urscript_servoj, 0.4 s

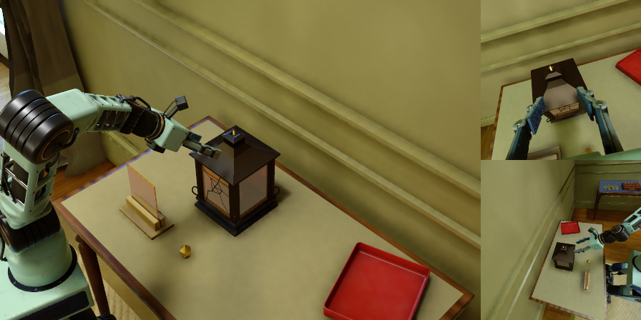R joints 82 28 107 142 -99 31 90, 485 94 303, 70 12 -70, 19 -98 3, 70. Torso joints 375. Base. Camera 0 -966 1285, 36 65 -66, 87 -50 -2
servoj([1.4247, 0.4807, 1.8664, 2.4793, -1.7244, 0.5379, 1.5712])
rq_move(126)
set_torso([0.375])
set_base([0.000, 0.000, 0.0000])

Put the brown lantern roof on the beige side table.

servoj([1.2255, 0.5878, 1.6574, 2.4390, -2.1304, 0.5807, 1.8276])
